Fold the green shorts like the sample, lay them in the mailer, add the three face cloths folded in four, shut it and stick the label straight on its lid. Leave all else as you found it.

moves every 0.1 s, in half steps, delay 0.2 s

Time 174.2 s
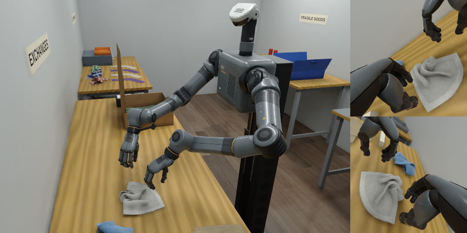C524 R449681515500600501470501405034t517522623i526572624m506572625r485572621e509631608 L480682483500600500593500537034t517479623i526428625m506428625r485427621e579611446

R500500502
hold
R500504500 L500506500
R500516500e500516502 L500518500e500514498
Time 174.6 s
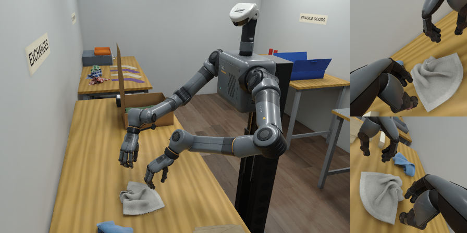C524 R449681516500600500470500405034t517522623i526572624m506572625r485572621e509631608 L480682483500600500593500537034t517479623i526428625m506428625r485427621e579611446

R500534500e500534502 L500532500e500530498
R500546502e500544500 L500544500e500542500
R500552500e502544500 L500550500e500546502
R500548500e502542500 L500550500e500546502
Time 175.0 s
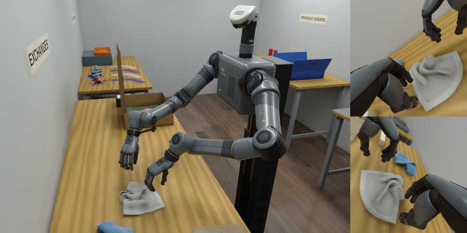C524 R449686516500600500470500405034t517522623i526572624m506572625r485572621e509637608 L480687483500600500593500537034t517479623i526428625m506428625r485427621e579617446

R500540500e500540500 L500542502e500542500
R500534500e500540500 L500534502e500538498
R500526500e498538502 L500524500e502532496
L500510500
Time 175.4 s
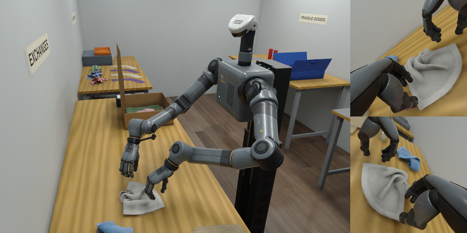C524 R449696515500600500470500405034t517522623i526572624m506572625r485572621e509647608 L480698483500600500593500537034t517479623i526428625m506428625r485427621e579627446

hold
hold
R502502502
hold
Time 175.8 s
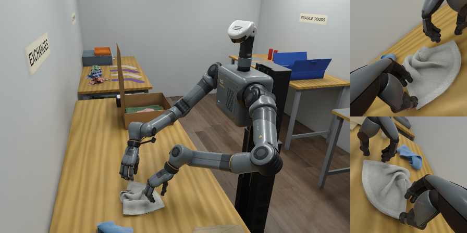C524 R449698515500600500470500405034t517522623i526572624m506572625r485572621e509649608 L480700483500600500593500537034t517479623i526428625m506428625r485427621e579629445

R500506498500498500500 L500506500
R499522492500494500500e491492495 L498520500
R499538486500492500500e487484489 L498534498
R497546486500492500500e492486481 L498538500
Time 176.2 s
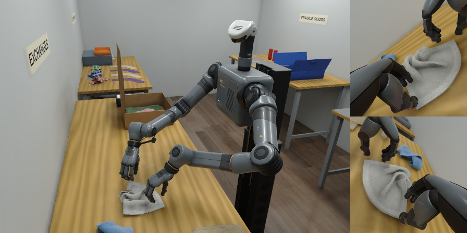C524 R449700515500600500471500404034t517522623i526572624m506572625r485572621e508648608 L480701483500600500593500537034t517479623i526428625m506428625r485427621e579630446

R497542486498492500500 L498536500
R499530492498494500500 L498528500
R502518496 L500518500
R502514500 L502514500
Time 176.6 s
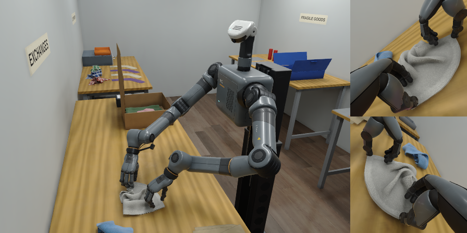C524 R448709512500600500477500403034t517522623i526572624m506572625r485572621e507646603 L479709483500600500593500537034t517479623i526428625m506428625r485427621e578634448

R500512502 L500512500
R500508502
Rt500499501 L502508500
Lt500499500
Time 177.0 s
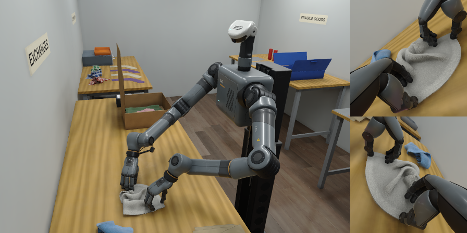C524 R448711512500600499477499403034t517522623i526572624m506572624r485572621e508646602 L479711483500600500593500537034t517479623i526429625m506428625r485427621e578635449

Li500499499m500500499
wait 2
R500508500t500498500
R498510500i500499500 Lt500497500r500505500
Ri500499501 Lt500493499i500503500m500501500
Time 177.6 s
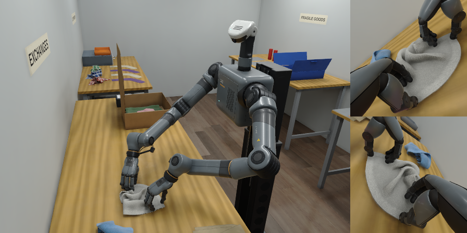C524 R449711512500600499477499403034t517522624i526572624m506572624r485572621e508646602 L479711483500600500593500537034t517478623i526428624m506428624r485427621e578635449

R500510502 Lt501490498i500505500m500502500
hold
Lt501496500r500502500
Ri500501500m500501501 Lt500502501i500501500
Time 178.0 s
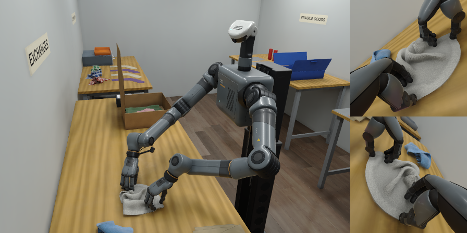C524 R448711512500600499477499403033t517521624i526571625m506572624r485572621e508646602 L479711483500600500593500537024t517470622i526431624m506429624r486432620e578635449

Lr500502500
Rt500503500i499494499m500497500r500496500 Lt500499500i500502500m500502500r500502500
Rt500505500m500495500r500495500 Lt501488497i499508499m500505500
Ri499494500m500495500r500494500 Lt502476491i499515496m500509498
Rt500505500i500495500m500495500r500494500 Lt503473489i499517495m500510498r500502500
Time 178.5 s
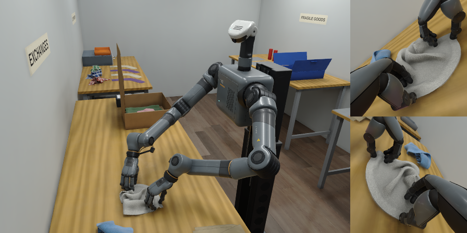C524 R448711512500600499477499403030t517522624i525567625m506569624r485569621e508646602 L479711483500600500593501537018t518467622i525434624m506432624r486435620e578635449

Rt500505500i500495500m500495500r501494500 Li499513495m500509497r500504500
Rt500505500i499494500m500495500r501494500
Rt500506500i499495500m500495500r501494500 Lt502483492i499514495m500508498r500503500
Rt500506500i499494500m500495500r501494500 Li499515495r500502500
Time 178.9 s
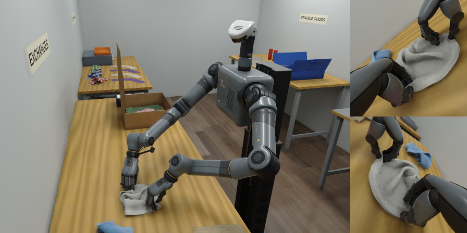C524 R449711512500600499477499403020t516526624i525562625m506563624r486562621e508646602 L479711483500600500593500537001t519456618i525439623m506437623r486438620e578635449

Rt501507499i499494499m500495500r501494500 Lt502482492m500509498r500502500
Rt501507499i499493499m500495500r501494500 Lt502481491i499516494m500509497r500503500
Rt501506500i499494500m500495500r501494499 Li499517494
Rt500505500m500495500r501494499 Lm500510497
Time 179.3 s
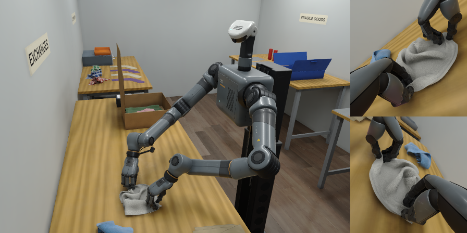C524 R449711512500600499477499403008t516532624i524555625m506557624r487554622e508646602 L479711483500600500593500537001t519455619i525439623m506438624r486441621e578635449

Ri499493499m500495500
Rt500501499m500495500r500497500 Lt502480490i499518493m500510496r500501500
Rm500495500 Lt502479490
Rt501512497i500494498m500498499 Lm500510496r500501500
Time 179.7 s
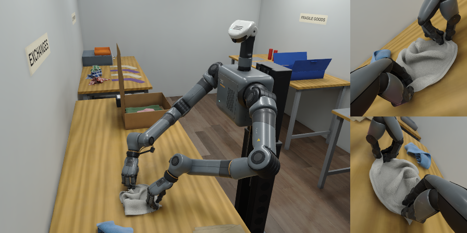C524 R449711512500600499477499403002t516532624i524551625m506551625r487548621e508646602 L479711483500600500593501537000t519456619i525439624m506439624r486443620e578635449

Rt503526492i499488495m500496497
Rt505537484i498481491m500493495 Li498519493r500501500
Rt506538483i498479490m500491495 Lt502479489
Lm500511496
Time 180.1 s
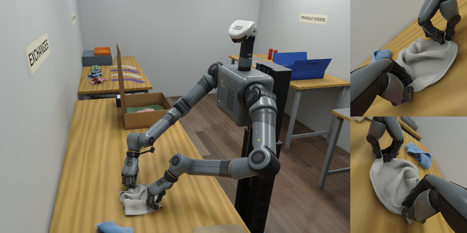C524 R449711512500600499477499403000t516535624i524550625m506550624r487547621e508646602 L479711483500600500593501537000t519456620i525439624m506439624r487444620e578635449

Rt506537482i498479489m500490495 Lt502478489
Ri498478489 Lr500501500
Rt506537482 Lm500511495
R498506502 L500504500i498519492
R498492504502506500500 L498490500
R501476506500510500500 L496476498t503477488
R503464506500510500500 L496464498
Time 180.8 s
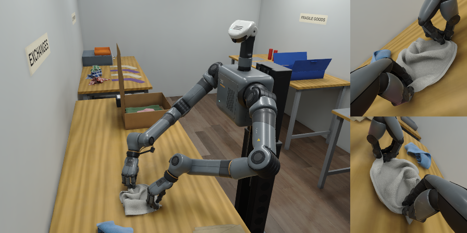C524 R449711512500600500477500403000t515536624i524550625m506551625r487547621e508647603 L479710483500600500593500537000t519456620i525439624m506439625r487445620e578635448

R503458506500510500500 L498460502
R504458504500510500500 L500462502
R503460508500512500500 L496462500500502500500
R498458518498518500500 L488460505500504502500e491476491
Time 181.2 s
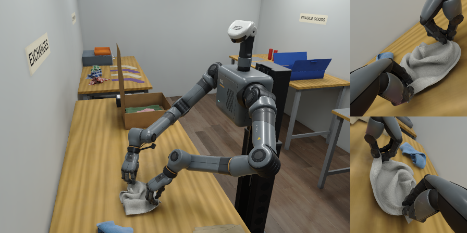C524 R449703513500600500469500405000t515536624i524550625m506551625r487547621e508648608 L479703483500600500593500537000t519456620i525439624m506439625r487445620e578631446

R494456527498522500500 L485456509500504502500
R493456531498524500500 L485456513500504502500
R495456531496526500500 L483454514498506502500
R495456531498526502500 L483456514498506502500
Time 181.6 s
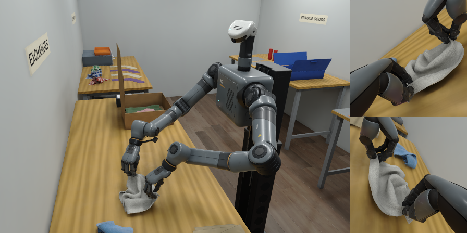C524 R448694517499600499456499410000t515536624i524550625m506551625r487547621e509650614 L476694484499600500594501535000t519456620i525439624m506439625r487445620e576627445

R495456531498524502500 L483454512500506502500
R493456531498524502500 L485454511500506504500
R493456531498524500500 L485456511498506504500
R495456531498524500500 L483456514
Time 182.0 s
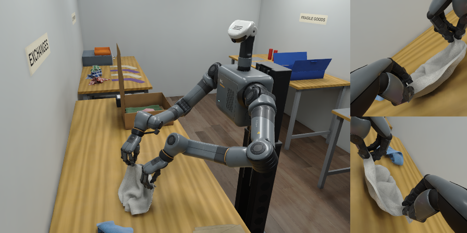C524 R447684524497600497439496421000t515536624i524550625m506551625r487547621e511652619 L472684487497600500595503530000t519456620i525439624m506439625r487445620e574624444

R493456533498526502500 L483454514500504502500
R493456531498526502500 L483456512498506502500
R493456531498524502500 L483456512498506504500e484480497
R489458531498520504500 L476456518499504506500
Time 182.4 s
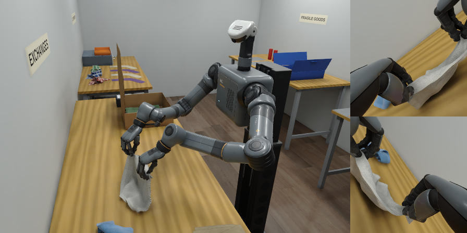C524 R445674531495600496425494434000t515536624i524550625m506551625r487547621e512653622 L469674489494600499596506527000t519456620i525439624m506439625r487445620e570622444

R481460534496516504500 L470458523499504506500
R477462536496514504500 L468460525499504506500
R477460536497514506500 L468460525499502506500i498520492
R479460536497514506500 L468460525499502508500
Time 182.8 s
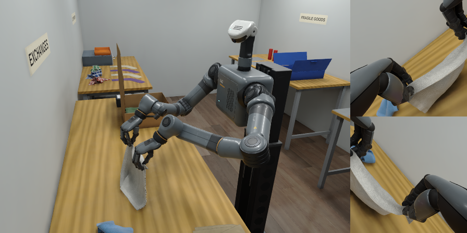C524 R442665538492599494417490446000t515536624i524550625m506551625r487547621e512653624 L463664493490599498597510523000t519456620i525439624m506439625r487445620e565620445

R479460534499514506500e492490517 L468460523499502508500
R479460534499514506500 L468460525499502508500
R479460536497514506500 L468460525499502506500
R479462536497514506500 L468460525499502506500
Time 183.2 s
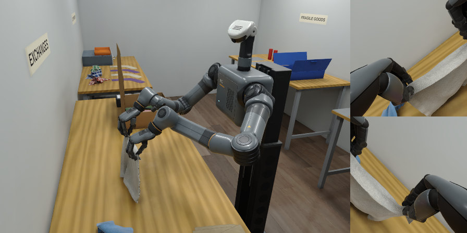C524 R437656546486599494412485455000t514536624i524549625m506552625r487547621e511651627 L456655499485599497596516522000t519455620i525439625m506439625r487445620e557620448

R479460536499514506500 L468460525499504508500
R479458534497514506500 L468460523499504508500r500501500
R479460534497514506500 L468458523499502508500
R479460536499514506500 L468460525499502508500m500512495e465484517
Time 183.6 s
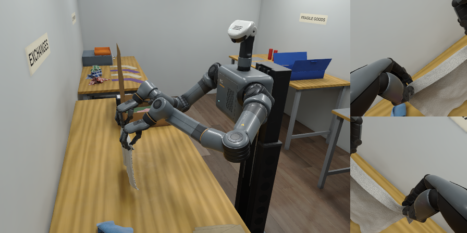C524 R433647554480598493409479465000t514536624i524549625m506552625r487547621e510650629 L448647505479598496596521519000t519455620i525439625m506439625r487445620e550619452

R481464532499514506500 L472464523499502506500
R488480519498508504500 L483478512498502504500
R497494506 L496494502
hold
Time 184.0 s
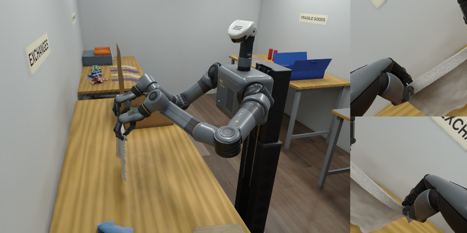C524 R428639561475597493407474475000t514536624i524550625m506552625r487547621e508648630 L442638510475597496595526518000t519455620i525439625m506439625r487446620e544616455

hold
hold
hold
hold
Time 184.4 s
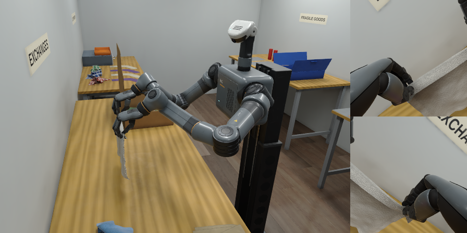C524 R428638561475597493407474475000t514536624i524550625m506552625r487547621e508648630 L442638510474597496595526517000t519455620i525439625m506440625r487446620e544616455

hold
hold
hold
hold
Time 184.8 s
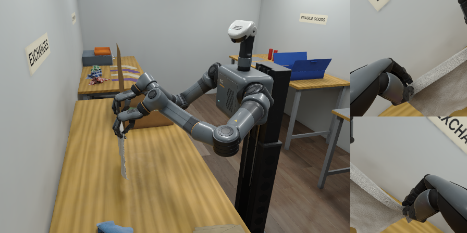C524 R428638561475597493407474475000t514536624i524550625m506552625r487547621e508648630 L442638510474596496595526517000t519455620i525439625m506440625r487446620e544616455

hold
hold
hold
hold
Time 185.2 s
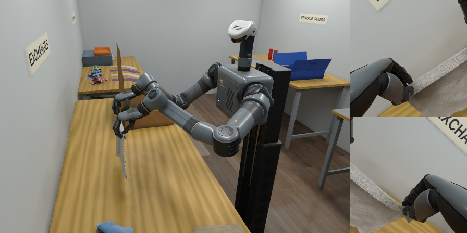C524 R428638561475597493407474475000t514536624i524550625m506552625r487547621e508648630 L442638510474596496595526517000t519455620i525439625m506440625r487446620e544616455

hold
hold
hold
hold
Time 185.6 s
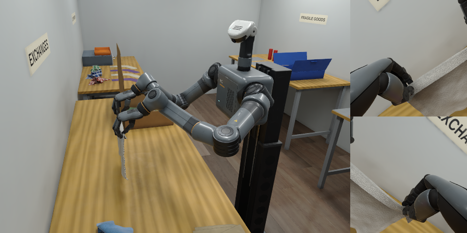C524 R428638561475597493407474475000t514536624i524550625m506552625r487547621e508648630 L442638510474596496595526517000t519455620i525439625m506440625r487446620e544616455

hold
hold
hold
hold
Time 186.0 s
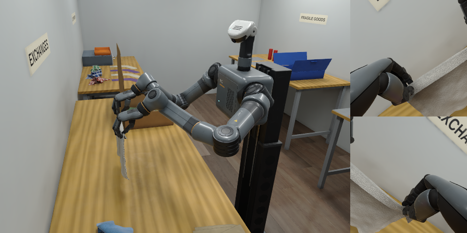C524 R428638561475597493407474475000t514536624i524550625m506552625r487547621e508648630 L442638510474596496595526517000t519455620i525439625m506440625r487446620e544616455

hold
hold
hold
hold
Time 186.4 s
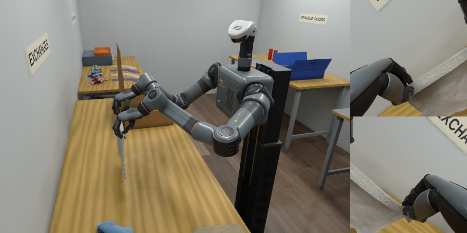C524 R428638561475597493407474475000t514536624i524550625m506552625r487547621e508648630 L442638510474596496595526517000t519455620i525439625m506440625r487446620e544616455

hold
hold
hold
hold
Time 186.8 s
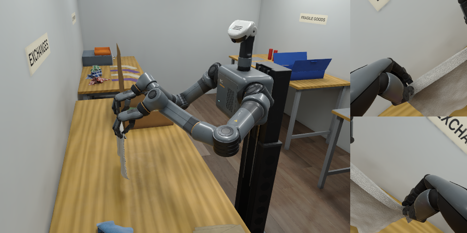C524 R428638561475597493407474475000t514536624i524550625m506552625r487547621e508648630 L442638510474596496595526517000t519455620i525439625m506440625r487446620e544616455

hold
hold
hold
hold
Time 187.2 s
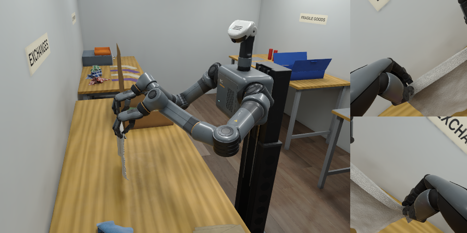C524 R428638561475597493407474475000t514536624i524550625m506552625r487547621e508648630 L442638510474596496595526517000t519455620i525439625m506440625r487446620e544616455

hold
hold
hold
hold
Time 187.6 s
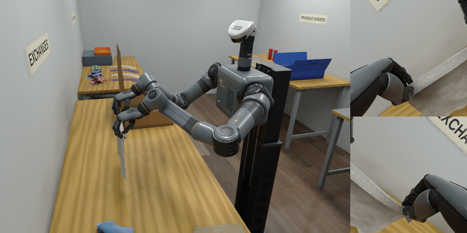C524 R428638561475597493407474475000t514536624i524550625m506552625r487547621e508648630 L442638510474596496595526517000t519455620i525439625m506440625r487446620e544616455

hold
hold
hold
hold
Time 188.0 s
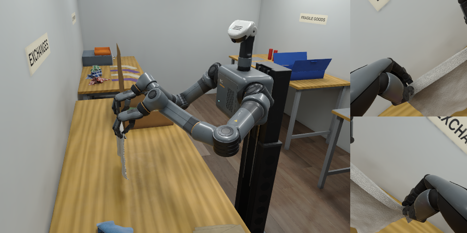C524 R428638561475597493407474475000t514536624i524550625m506552625r487547621e508648630 L442638510474596496595526517000t519455620i525439625m506440625r487446620e544616455

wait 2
R500524504 L500524500
R499548508 L500548502
R497558508 L500560504
R499558508 L501556506
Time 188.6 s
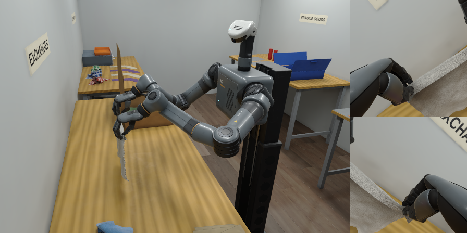C524 R428643562475597493407474475000t514536624i524550625m506552625r487547621e511650632 L442643510474597496595526517000t519455620i525439625m506440625r487446620e545619455

R515548511 L517548506
R533534513 L535534507
R541528512 L543528508
R543528512 L545528508e523510490
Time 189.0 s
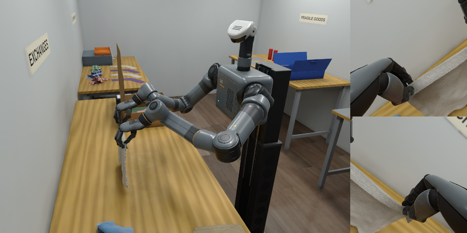C524 R431654564475597493407474475000t514536624i524550625m506552625r487547621e517655635 L445653512474596496595526517000t519455620i525439625m506440625r487446620e547624456

R541528512 L543530508e523508490
R539530512 L541532508
R540534514 L541536510500500498500
R541540514502500498500e539512527 L543538510500500496500
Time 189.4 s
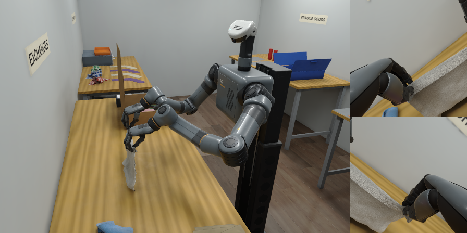C524 R440660566475597493407474475000t514536624i524550625m506552625r487547621e525659639 L454659514474596496595527517000t519455620i525439625m506440625r487446620e553627454

R543542512502500496500e536510525 L543540508
R541540512 L543542508500498496500i498521492
R541540512 L543542508
R541542514502500496500 L543542510500500496500t502477488
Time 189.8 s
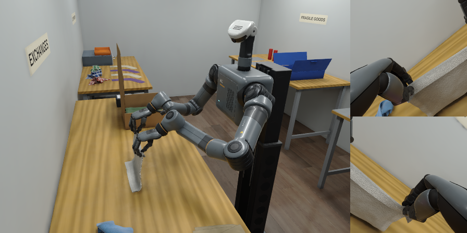C524 R449668569476597493406476475000t514536624i524550625m506552625r487547621e533662644 L463668517476597496595524518000t519455620i525439625m506440625r487446620e558631453

R541542514 L545542508
R541542512 L543540508502500496500t502476488i498521491r500501501e524512496
R543542512502502496500 L543542508e522510496
R541540512 L543542508500500496500m500512494r500501500
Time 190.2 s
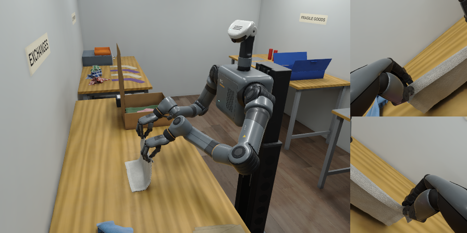C524 R458677571478597494406477475000t514536624i524550625m506552625r487547621e543664649 L472677519478597496596522518000t519456620i525439625m506440625r487446621e563634453

R541538512502500496500 L543538510499500494500
R541536514501500494500 L543536510501500494500
R541534514503500492500 L543536510501500492500
R541534512503500492500 L543534508501500492500
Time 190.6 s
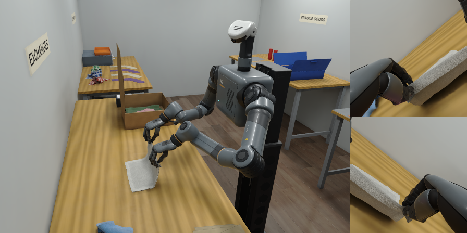C524 R467685573482598495405481475000t514536624i524550625m506552625r487547621e552664652 L481685522481598497597519518000t519455621i525439625m506439625r487447621e567638453

R541536512503500492500 L543534508501500492500
R541536512503500492500e530490519 L543534508501498492500e516506501
R541534514503500494500 L543536510501498492500
R540534514501500494500 L543536510501500492500
